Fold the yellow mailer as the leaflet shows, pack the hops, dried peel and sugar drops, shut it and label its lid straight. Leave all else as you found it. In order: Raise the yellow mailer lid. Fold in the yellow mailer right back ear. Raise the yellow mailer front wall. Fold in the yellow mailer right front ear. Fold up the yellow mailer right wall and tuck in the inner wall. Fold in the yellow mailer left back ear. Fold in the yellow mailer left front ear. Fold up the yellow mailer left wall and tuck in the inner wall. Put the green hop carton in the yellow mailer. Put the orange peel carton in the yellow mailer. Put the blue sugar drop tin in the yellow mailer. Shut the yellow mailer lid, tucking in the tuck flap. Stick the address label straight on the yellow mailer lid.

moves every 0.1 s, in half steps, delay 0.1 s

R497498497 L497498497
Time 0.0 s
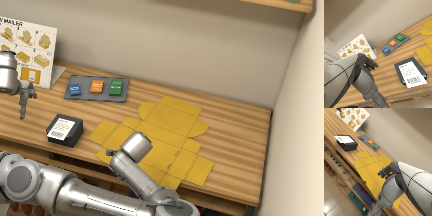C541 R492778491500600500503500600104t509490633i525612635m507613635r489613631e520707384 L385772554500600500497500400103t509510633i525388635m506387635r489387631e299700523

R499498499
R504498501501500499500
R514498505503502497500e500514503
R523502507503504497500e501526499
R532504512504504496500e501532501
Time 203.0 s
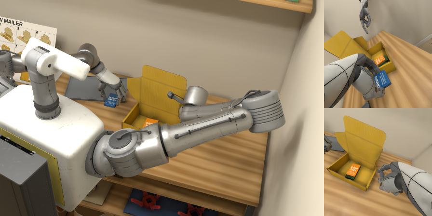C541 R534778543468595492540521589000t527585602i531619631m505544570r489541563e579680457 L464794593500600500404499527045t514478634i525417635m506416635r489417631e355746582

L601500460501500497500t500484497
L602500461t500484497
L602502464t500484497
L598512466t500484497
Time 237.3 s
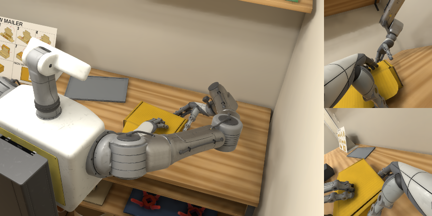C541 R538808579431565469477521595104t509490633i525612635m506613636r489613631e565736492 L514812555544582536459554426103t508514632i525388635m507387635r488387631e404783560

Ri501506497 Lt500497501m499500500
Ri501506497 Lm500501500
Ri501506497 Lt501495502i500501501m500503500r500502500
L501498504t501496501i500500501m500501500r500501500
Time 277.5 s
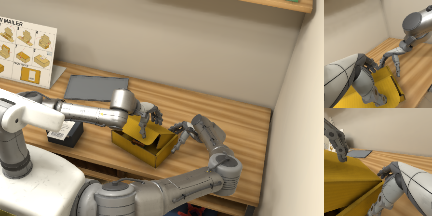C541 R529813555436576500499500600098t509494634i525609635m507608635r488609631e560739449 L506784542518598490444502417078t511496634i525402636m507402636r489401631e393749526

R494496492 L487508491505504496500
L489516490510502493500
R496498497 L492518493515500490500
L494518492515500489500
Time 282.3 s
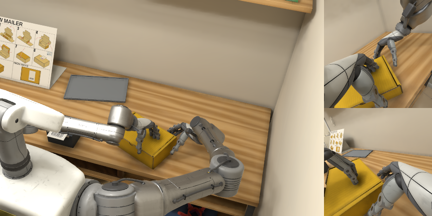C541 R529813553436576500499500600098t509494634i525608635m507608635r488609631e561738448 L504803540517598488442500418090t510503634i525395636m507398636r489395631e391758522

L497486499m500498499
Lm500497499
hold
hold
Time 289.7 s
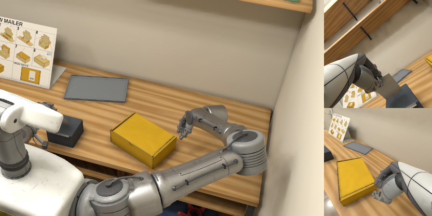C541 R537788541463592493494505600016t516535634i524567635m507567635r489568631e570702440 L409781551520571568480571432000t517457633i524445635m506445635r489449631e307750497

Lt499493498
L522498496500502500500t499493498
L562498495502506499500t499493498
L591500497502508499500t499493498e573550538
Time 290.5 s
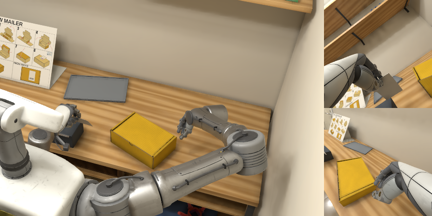C541 R537788541463592493494505600016t516535634i524567635m507567635r489568631e570702440 L434781551525570567476572435000t517457634i524445635m506444635r489449631e324762506

L599498493502510499500t498493497e588526527
L599498495501510497500t498493497e589522524
L599498495501510497500t498493497m500504498e587516521
L598500496502510499500t498493498e586512519
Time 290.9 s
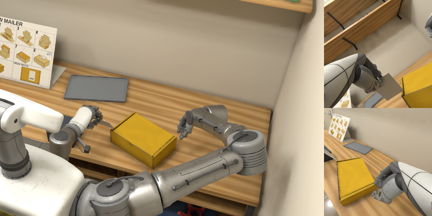C541 R537788540463592493494505600016t516535634i524567635m507567635r489568631e570702440 L455782550530569566472573437000t517457633i524445635m506445635r489449631e343768511

L598500496502510499500t498492498e587508516
L598500496502510499500t498492498m500503499e586506513
L599498495501510497500t498492498e587502510
L598500496501510497500t498493497e583500507
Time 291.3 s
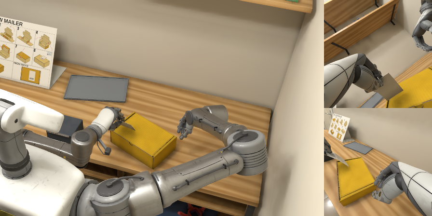C541 R537788540463592493494505600016t516535634i524567635m507567635r489568631e570702440 L477782550534568565468574441000t517457634i524444635m507445635r489449631e362770515

L595506495502510499500t498493497e581498503
L576528497502510499500t498493498m499504498
L545560496t498492498
L514570498t498492498e517524479
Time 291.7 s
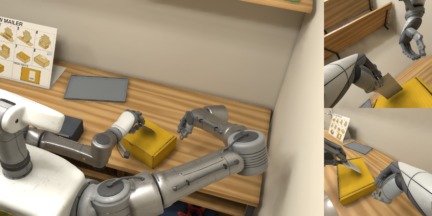C541 R537788540462592493494505600016t516535634i524567635m507567635r489568631e570702440 L496786549539567564464574444000t517457634i524445635m506445635r489449631e379771515

L498552496t498492497e505516487
R476502509499494494500 L493532494t498492497e501508493
R443512529497486484500 L495526494t497493497
R417520548496482478500 L495524498t497493497
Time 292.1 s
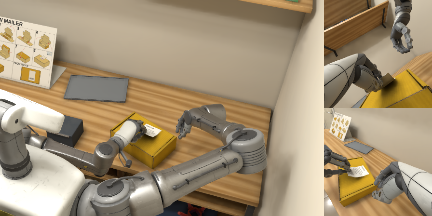C541 R534789542465593491491506599016t516535634i524567635m507567635r488568631e569702441 L497797548539567563464575444000t517457634i524444635m506445635r489449631e381775512

R408524553497480475500 L493524499t497492497
R426518540499484479500 L495516498t497492498
R462506518 L496508497t497492498i500504499
R492500502501498497500 Lt497493498
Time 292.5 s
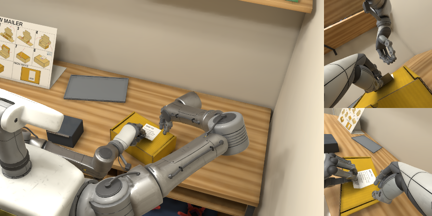C541 R519793551482597485480511597016t516535634i524567635m507567635r488568631e559703457 L497801548540567563465575444000t517457634i524444635m506445635r489448631e380776510

L499500498t497493497r500502499
Lt497493497
Lt497492497
Lt497492498
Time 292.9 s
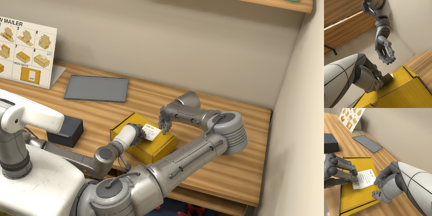C541 R519794551482597486479510597016t516535634i524567635m507567635r488568631e558703458 L497801548540567563464575444000t517458634i525445635m506445635r489448631e380777510

Lt497492498
R496498497e494500507 Lt497492498
Re494500510 Lt497492497
R496498500 Lt496492497
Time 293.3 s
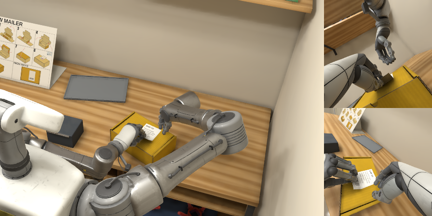C541 R519794551482597486479510597016t516535634i524567635m507567635r488568631e558703458 L497801548540567563464575444000t517458634i525445635m506445635r489448631e380777510

Lt496492497
Lt496492497
R497500499 L497498499t496492497
R490504507500500496500 L496498500500506500500t496492497
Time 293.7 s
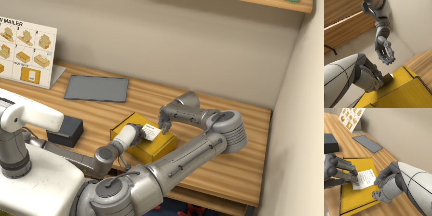C541 R519794552482597486479510597016t516535634i524567635m507567635r488568631e558702459 L497801548540567563464575444000t517458634i525445635m506445635r489448631e380776510

R483508515499500494500 L493498499500510500500t496492498
R478508519499500494500 L489498501500512500500t496492498m500502499
R479508517499498494500 L489498501500512500500t496492498
R487504510 L491498500500514500500t496492497
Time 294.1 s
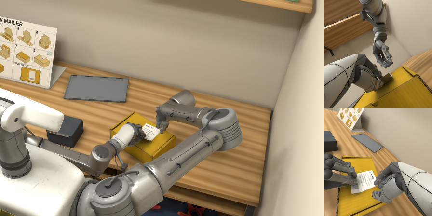C541 R516796555485598485480512597016t516535634i524567635m507567635r488568631e555703462 L496801548544567560460574446000t517458634i525444636m506445635r489449631e377775511

R494500501501500497500 L495498498499514498500t496492497i499505498
L495498498t496492497r500499500
R498496496 Lt496492497
Lt496492497
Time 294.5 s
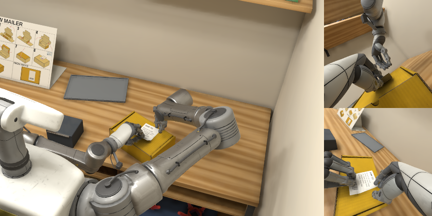C541 R515796556487598485480512597016t516535634i524567635m507567635r488568631e554704464 L495801548548567557457574449000t517457634i525444636m506445635r489449630e373773513

Lt496492497
R497500495 Lt496491497i498506498
R501504479500496496500 Lt496488495i498507497m500503498
R505510464499492489500 Lt496488495
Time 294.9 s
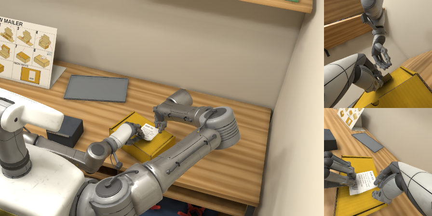C541 R515796555487598485479512597016t516535634i524567635m507567635r488568631e554704464 L495801548548567557457574449000t517457634i525444636m506445635r489449630e373773513

R508512456500488487500 Lt496488496i498508497
R504514458501488488500e511498486 Lt496488496m500503499
R501518469e504504494 Lt496488496e503496507
R497524484 Lt496488496
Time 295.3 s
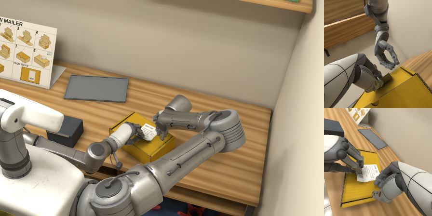C541 R517800547497599485473514595016t516535634i524567635m507567635r488568631e557703460 L495801548548567557457574449000t517457634i524444636m506445635r489449630e373773513

R498526490 L498496501t496488496
R496524491 Lt496488496
R497514493 L501492502499498503500t496488496
Rm500501501 L504486503497494504500t496488496
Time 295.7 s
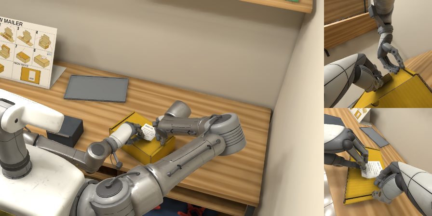C541 R517804546497599485473514595015t516535634i524567635m506566634r488568631e558706459 L495801548548567557457574449000t517457634i524444636m507445635r489449630e373772514

L506482504497492504500t496488496
Ri501500501 L507482501496494502500t496488496
Rm500502502 L507484501496496502500t495488496
L508484503495498504500t495488496
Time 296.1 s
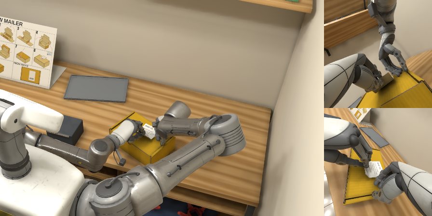C541 R517804546497599485473513595015t516535634i525566635m506565634r488568631e558706459 L496798549544569557458572445000t517457634i524444636m507445635r489449630e376772514

Rm500503502 L507484506495498504500t495489495i499508497
L505482506495496504500t495489495
Rm500503502 L503484507t495489495m500504498
Ri500502500m500504502 L503484507496500502500t495488496i499506498
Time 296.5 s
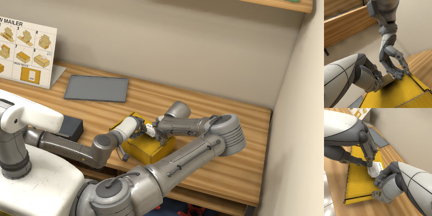C541 R517804546497599485473513595015t516535634i525566636m506565635r488568631e558706459 L498795550540573556457569442000t517457634i525445635m507445635r489449630e378770515

L503484507496500502500t495488496
L503486505t495488496
L502490504t495488495
Rm501505502 Lt495488495
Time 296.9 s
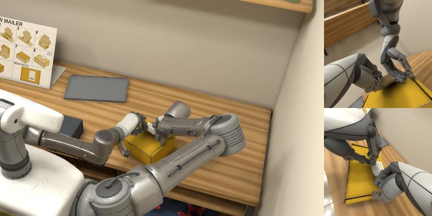C541 R517804546497599485473513595015t516535634i525567635m506566635r488568631e558706459 L498793552540574554456567440000t517457634i525445636m507445635r489449630e379768516

Rm501505503 Lt495488495
Lt495488496
L499498498t495488496
Rm500506503 L500492500t495488496
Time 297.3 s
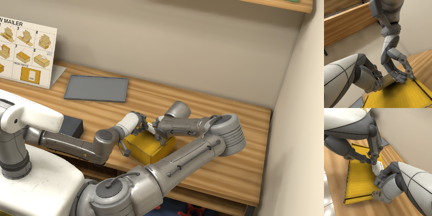C541 R517804546497599485473513595015t516535634i525567635m507566635r488568631e558706459 L499792552540574554456567440000t517457634i525445636m507445635r489449630e379768517

Ri500499500 L502486504502502499500t495488496e502488508
L501482506504502498500t495488496e500486509
L500484504503502496500t495488496e501490506
Rm500507503 L499484503503502496500t495488496
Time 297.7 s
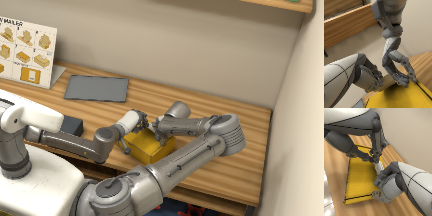C541 R517804546497599485473513595015t516535634i525566635m506566635r488568631e558706459 L499790553541573555456569442000t517457634i525445636m507445635r489449630e379767518

L499482503505502497500t495488496m499505498
L499482503505504496500t495488496
L499482503506504495500t495488495i498506497
Rm501508503 L498482501506504495500t495488495
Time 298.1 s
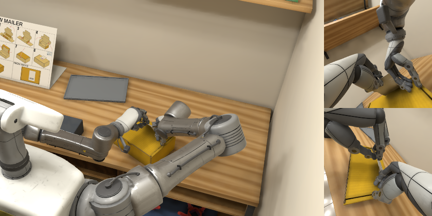C541 R517804546497599485473513595015t516535634i525566635m506566635r488568631e558706459 L499786554544570556457571445000t517457634i525445636m507445636r489449630e378765519

L498484501506504495500t495488495
L498490501t495489496
Rm500508504 Lt495489496
L497498499t495489496
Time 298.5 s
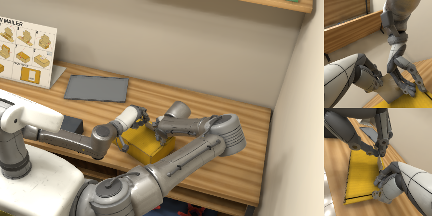C541 R517804546497599485473513595015t516535634i525566635m507566635r488568631e558706459 L499784554547567558458574448000t517457634i525445635m507445636r489449630e377765519

R496506497 Lt495489496
R498504496m500509504 Lt495489496
R505492496 Lt495489496
R512478497 L500498500t495489496
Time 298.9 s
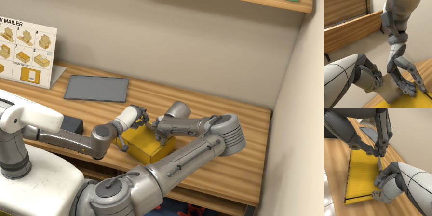C541 R517804546497599485473513595015t516535634i525566635m506566635r488568631e558706459 L499784554547567558458574448000t517457634i525445635m507445636r489449630e377765519

R518468496499504503500 L505492506t495489496
R519466493499508507500m500497498 L509486514500502500500t495489496
R521466492500508509500m500493497 L510492517t495489496
R521468492500508509500m500493497 L510502515t495489496
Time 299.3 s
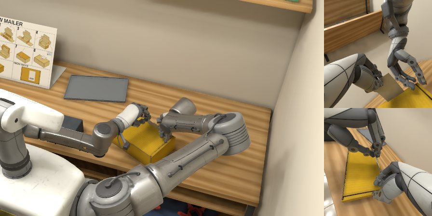C541 R521798545493599485476513596019t516535634i525566635m506573638r488568631e560702457 L501782556547567557457574449000t517457634i525445635m507445636r489449630e378764519

R513480494501506506500 L502512504t495489496e507500501
L491516491t495489496
L485518483t495489496
L482516482t495489496
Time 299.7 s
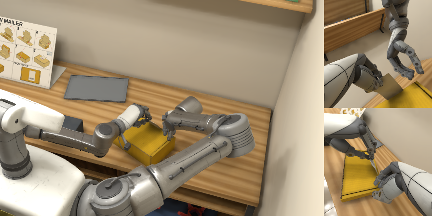C541 R524795544489598486479512597016t516534634i525566635m506567636r488568631e562700453 L501785556547567557457574449000t517457634i525445635m507445636r489449630e379764519

L482518482t495489496
L485518483t495489496m500505497
L486522484t495489496
L487522486t495489496
